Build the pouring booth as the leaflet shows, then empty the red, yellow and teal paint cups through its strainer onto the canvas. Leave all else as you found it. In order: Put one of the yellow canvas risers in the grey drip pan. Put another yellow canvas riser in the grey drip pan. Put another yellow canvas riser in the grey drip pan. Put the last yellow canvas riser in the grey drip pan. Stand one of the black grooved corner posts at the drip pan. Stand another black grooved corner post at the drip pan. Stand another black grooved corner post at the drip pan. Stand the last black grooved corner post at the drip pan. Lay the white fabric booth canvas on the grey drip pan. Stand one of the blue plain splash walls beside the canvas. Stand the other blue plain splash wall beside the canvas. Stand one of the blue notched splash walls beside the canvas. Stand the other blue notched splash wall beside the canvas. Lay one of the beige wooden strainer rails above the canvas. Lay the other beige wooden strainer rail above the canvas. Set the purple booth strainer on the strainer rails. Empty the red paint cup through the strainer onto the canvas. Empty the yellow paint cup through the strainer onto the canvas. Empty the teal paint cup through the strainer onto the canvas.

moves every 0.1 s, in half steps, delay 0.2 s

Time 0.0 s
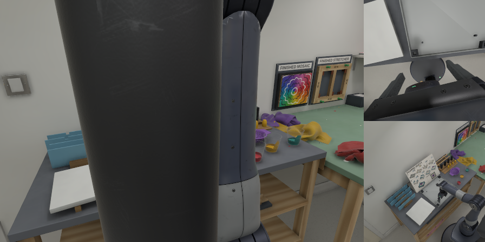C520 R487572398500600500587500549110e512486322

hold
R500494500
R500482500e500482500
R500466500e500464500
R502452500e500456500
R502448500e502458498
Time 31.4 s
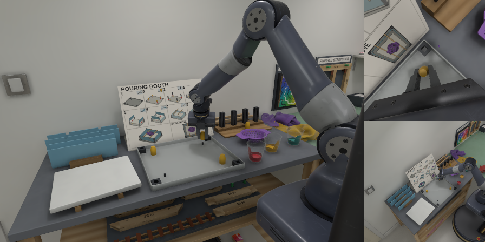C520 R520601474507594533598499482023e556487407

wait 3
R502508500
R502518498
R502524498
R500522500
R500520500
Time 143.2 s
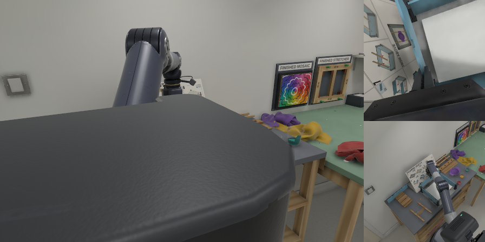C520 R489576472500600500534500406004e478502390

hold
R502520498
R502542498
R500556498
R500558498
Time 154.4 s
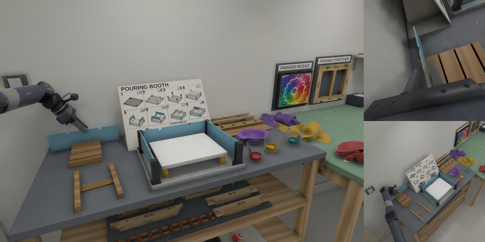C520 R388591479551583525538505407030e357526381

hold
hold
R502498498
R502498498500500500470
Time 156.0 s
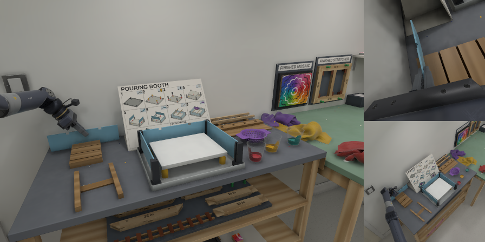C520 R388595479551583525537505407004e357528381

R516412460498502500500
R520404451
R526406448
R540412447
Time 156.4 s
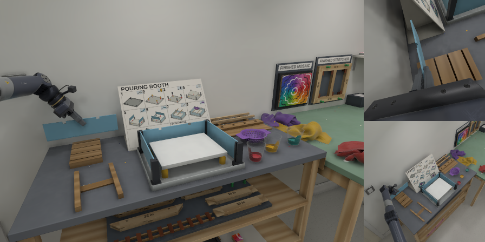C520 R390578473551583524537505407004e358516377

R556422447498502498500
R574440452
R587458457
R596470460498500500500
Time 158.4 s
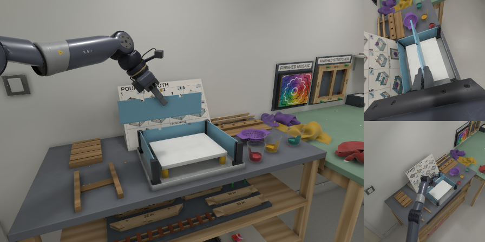C520 R487549429552583520535501406004e401500352

R576550445498502498500
R574550444
R569550449
R551544461
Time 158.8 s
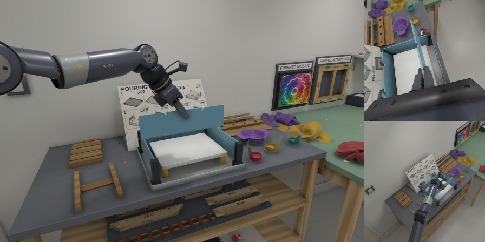C520 R504560418552583519534500406004e411505348

R530538475
R510520490
R502504498
hold
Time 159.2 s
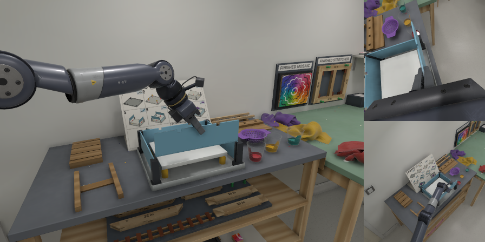C520 R514569411552583519534500406004e418511346

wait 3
R496496499
hold
R496498499
hold
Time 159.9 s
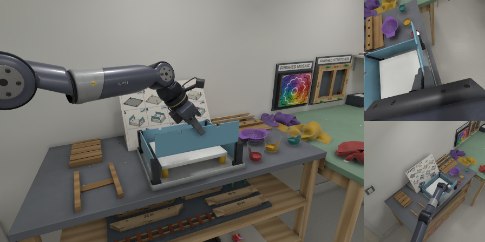C520 R514569411552583519534500406003e418511346

hold
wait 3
R500496500
R500496502
R500498502
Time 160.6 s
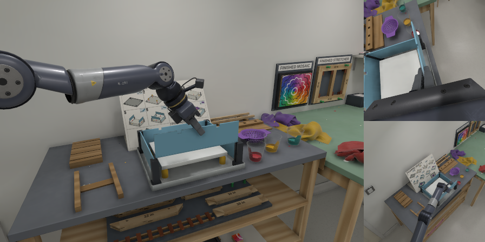C520 R514569411552583519534500406003e418511346

R500502500
R498518498
R498534498
R498526498
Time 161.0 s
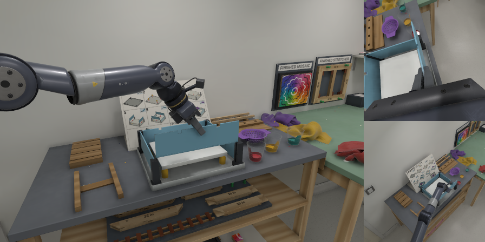C520 R514570411552583519534500406003e418512346

hold
hold
hold
R500520498
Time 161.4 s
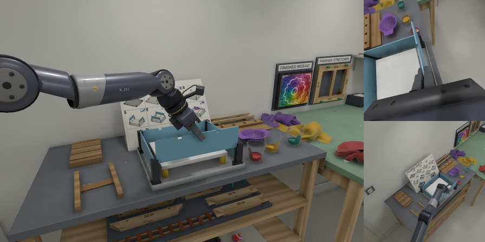C520 R514574411552583519534500406003e418512347

R500542498
R500556498
R498556498
R498550498
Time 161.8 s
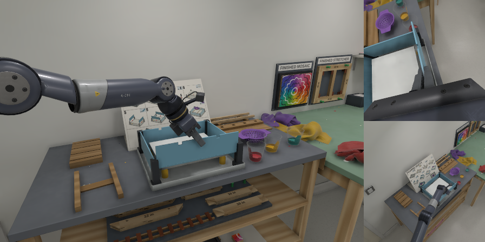C520 R514581411553583519534500406003e419514347

R498534500
R498516498
hold
hold
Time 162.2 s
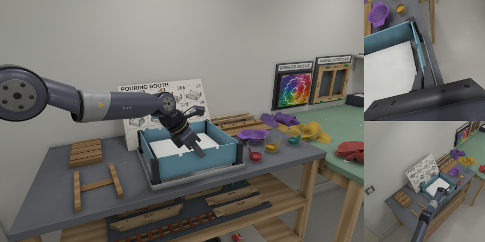C520 R514590411553583519534500406004e420517348

hold
R500502498500500500520
hold
hold
R500494498500500500500
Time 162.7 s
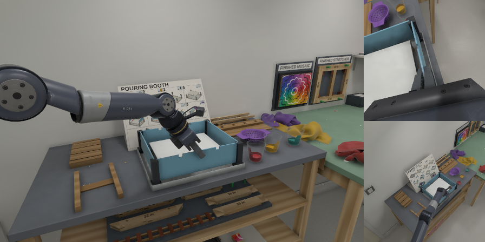C520 R514591411553583519534500406009e420517348

hold
hold
R498484498
R498460498
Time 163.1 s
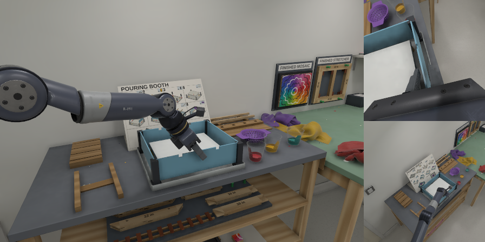C520 R514591411552583519534500406023e420517348

R503440485
R512436459
R520448441
R521472436
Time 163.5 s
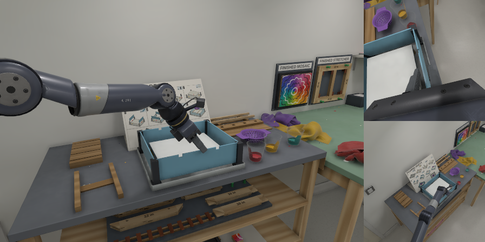C520 R515582409553583519534500406023e420514347

R520492441
R517498445
R514496458
R504498481
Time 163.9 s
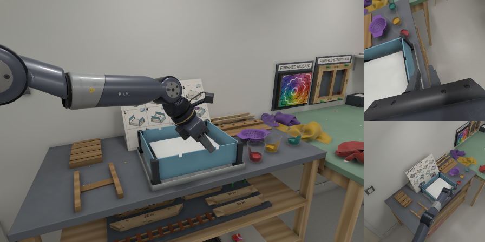C520 R520577396552583519534500406023e420507340

hold
hold
hold
B500498502
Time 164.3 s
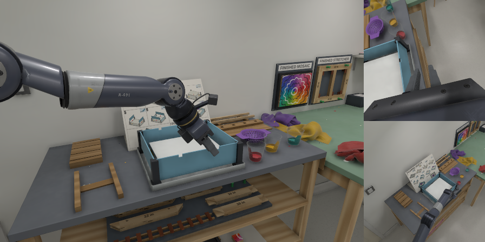C520 R521577392552583519534500406023e421506337

B500494510
B500488522
B500481534
B501475544
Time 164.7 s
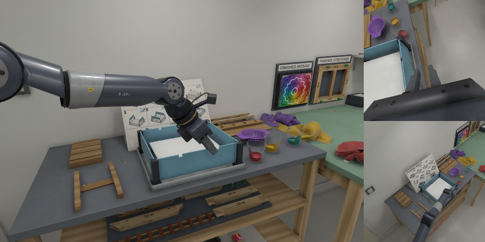C520 R520577395552583520536500407023e421506337

B501470553
B502465561
B502462568
B502459573
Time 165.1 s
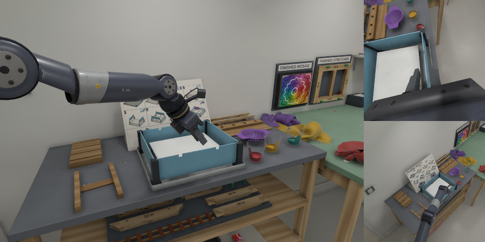C520 R513577414549583527549500413023e423506342

R500498498 B502457576
B503457577
B503457577
B503458576
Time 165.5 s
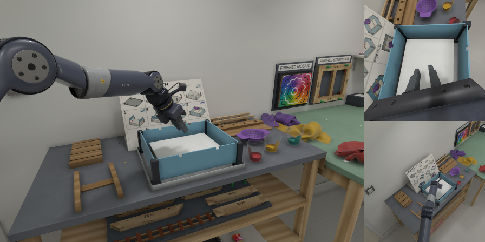C520 R497577441541583537567500426023e425506351

B502460571
B502464564
B502468557
B501473549
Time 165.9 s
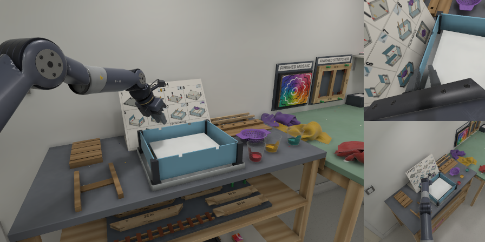C520 R474577464532583546582500443023e425506360

B500478539
B500484529
B500491517
B500496506
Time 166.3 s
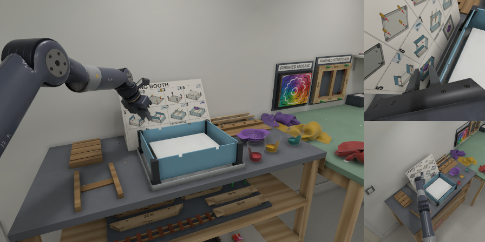C520 R459577475525583550589500455023e423506366

B500496500
B500491499
B500484499
B500478499
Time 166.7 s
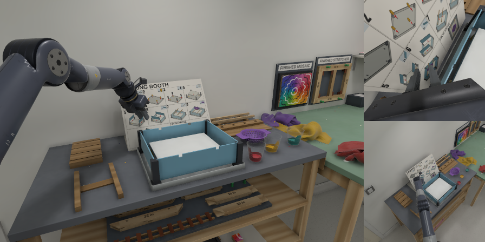C520 R457577477525583550590500456023e423506367

B500472499
B500466499
B500461499
B500456499
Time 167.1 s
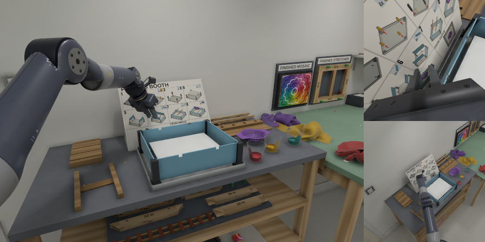C520 R467577480525583550590500456023e432506370

B500452499
B500446499
B500443499
B500439499
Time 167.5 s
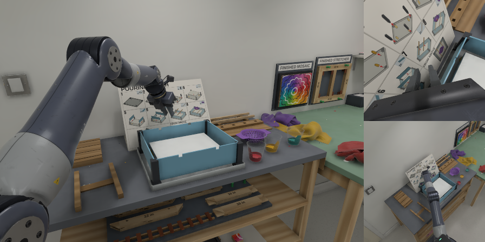C520 R486577487525583550590500456023e450506377

B500436498
B500434498
B500432498
B500429498
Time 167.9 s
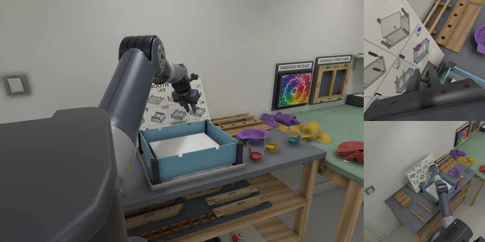C520 R513577496525583550589500455023e475506386

B501427498
B501427499
B500427499
B499428498
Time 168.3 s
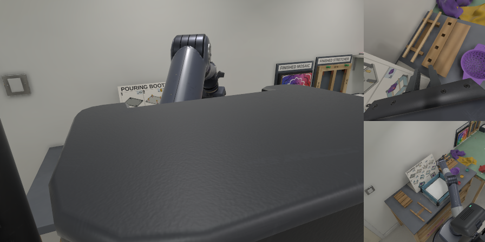C520 R544577506525583550589500455023e505506396

B500428498
B500429498
B500431498
B500434498
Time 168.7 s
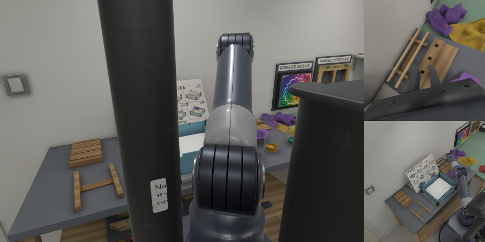C520 R575577517525583550589500454023e536506407

B500436499
B500440499
B500442498
B500447498
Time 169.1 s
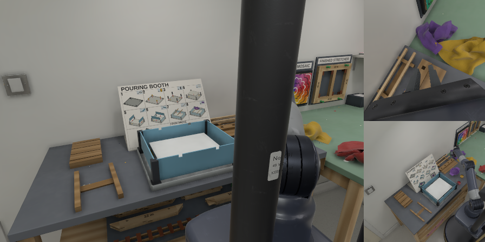C520 R603577526526583549589500454023e564506416

B500451499
B500457499
B500461499
B500467499
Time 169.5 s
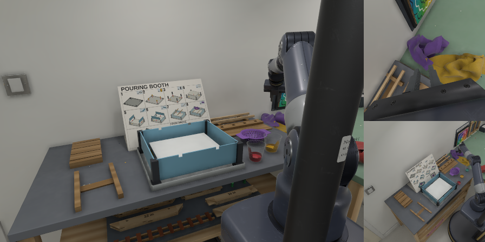C520 R625577533526583549589500454023e586506424

B500472500
B500478500
B500484499
B500490499
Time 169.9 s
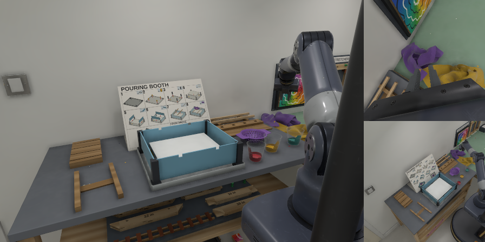C520 R639577537526583549589500454023e601506429

hold
hold
hold
R477506497499506506500
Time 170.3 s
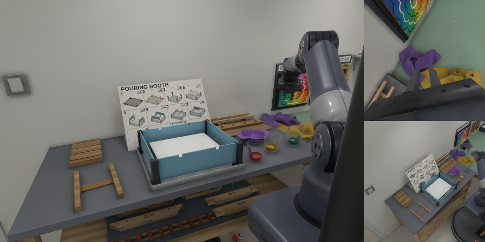C520 R642577538526583549588500453023e606506430

R453514498497512513500
R426520497496516519500
R412524498497520523500
R405528495495522526500
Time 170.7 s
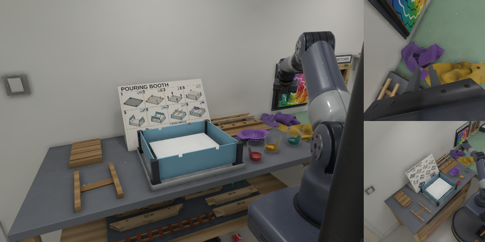C520 R635579538523585547585505448023e604506431

R403528496495522526500
R405528497495522526500
R405526497495522526500
R403526498495522526500
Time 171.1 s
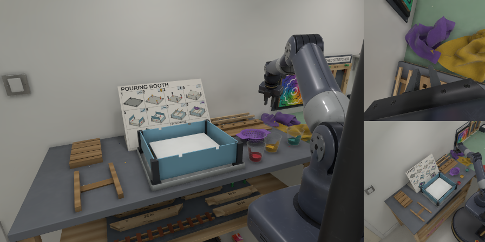C520 R614585538514590540573518434023e596508433

R403526498495522526500
R403526498495522526500
R403526498495522526500
R404526500495522526500
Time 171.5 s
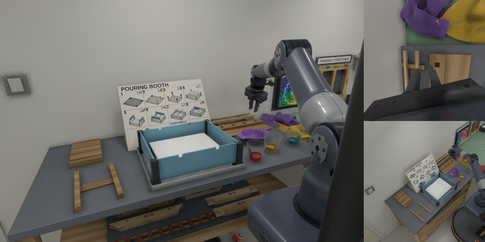C520 R593591538503593535557527422023e589511436

R408524499495522524500
R426520497496518519500
R449512498497512515500
R473506499
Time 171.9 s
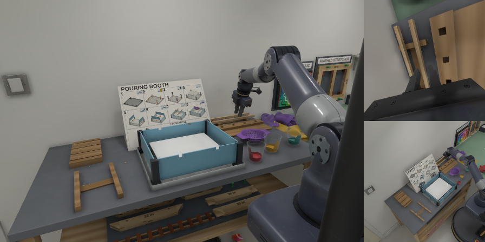C520 R573597538492594532537532413023e582516438

hold
hold
hold
R502498498
R502500498
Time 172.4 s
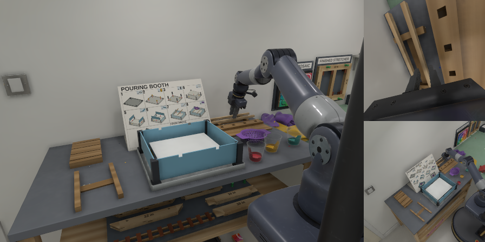C520 R568599538489594531532533411023e580518439

R501514504502500502500
R500528508
R498534511
R498530509
R499516504
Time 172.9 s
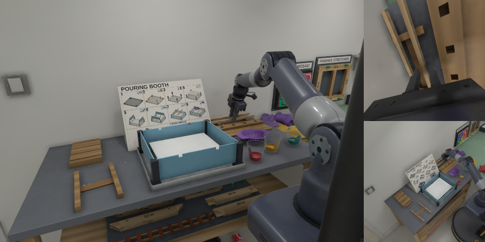C520 R568603539488594532532534412023e580520440

R500504500
hold
R502498498500500500476
hold
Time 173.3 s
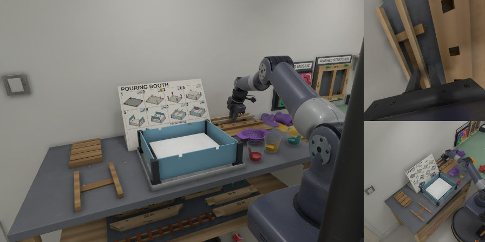C520 R567606541488594532532534412023e580524441

hold
hold
hold
hold
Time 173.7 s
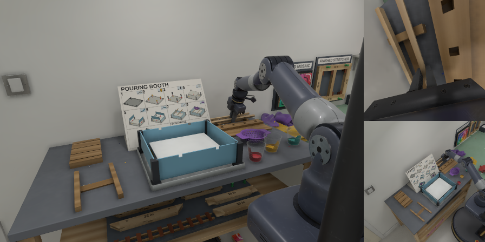C520 R567606541488594532532534412011e580524441

hold
hold
R502500500
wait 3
R501474496
R502444491502496500500
R505420476502486500500
R507418458500476500500
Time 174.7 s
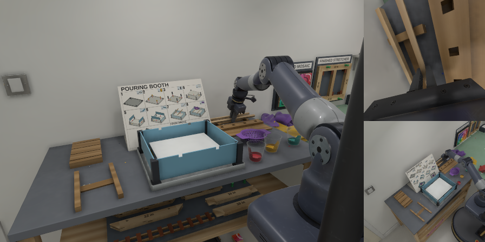C520 R568605540488594532532534412011e580523441

R509418445498468500500
R508426439498462498500
R503434436500460498500
R498440433500462498500
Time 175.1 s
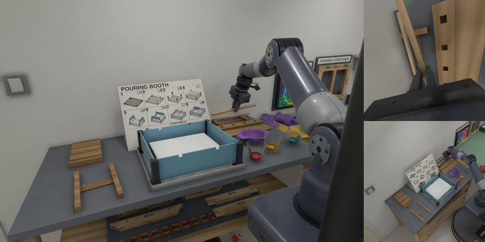C520 R569588533484594531546535418011e582508434

R489452429498462498500
R478464425498462498500
R461482420498462500500
R448496415498462500500
